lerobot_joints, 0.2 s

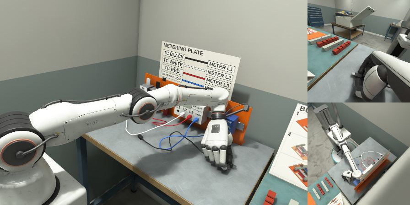R joints 16 80 23 -83 131 116, 681 -363 -1, 6 -42 -91, -99 -14 0, 6, tips 24 46 154, 25 85 157, 9 61 105, -14 57 94, -31 56 84. Torso joints 513. Base. Camera -101 -543 596, 72 55 -42, 63 -77 8
{"j1.pos": 16.4, "j2.pos": 79.8, "j3.pos": 22.5, "j4.pos": -82.8, "j5.pos": 131.0, "j6.pos": 115.6, "grip.pos": 4, "thumb_x.pos": 24.3, "thumb_y.pos": 46.1, "thumb_z.pos": 154.4, "index_x.pos": 25.2, "index_y.pos": 85.1, "index_z.pos": 157.1, "middle_x.pos": 8.7, "middle_y.pos": 61.4, "middle_z.pos": 105.0, "ring_x.pos": -14.1, "ring_y.pos": 56.5, "ring_z.pos": 93.8, "little_x.pos": -30.6, "little_y.pos": 55.8, "little_z.pos": 84.4, "t1.pos": 513.2, "forward.pos": 0.0, "left.pos": 0.0, "turn_left.pos": 0.0}

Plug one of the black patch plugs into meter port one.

{"j1.pos": 16.4, "j2.pos": 79.9, "j3.pos": 22.5, "j4.pos": -82.8, "j5.pos": 131.0, "j6.pos": 115.6, "grip.pos": 1, "thumb_x.pos": 24.3, "thumb_y.pos": 49.1, "thumb_z.pos": 154.4, "index_x.pos": 26.2, "index_y.pos": 79.1, "index_z.pos": 156.1, "middle_x.pos": 8.3, "middle_y.pos": 62.1, "middle_z.pos": 105.5, "ring_x.pos": -14.2, "ring_y.pos": 56.6, "ring_z.pos": 93.9, "little_x.pos": -30.3, "little_y.pos": 55.5, "little_z.pos": 84.5, "t1.pos": 513.2, "forward.pos": 0.2, "left.pos": 0.0, "turn_left.pos": 0.0}
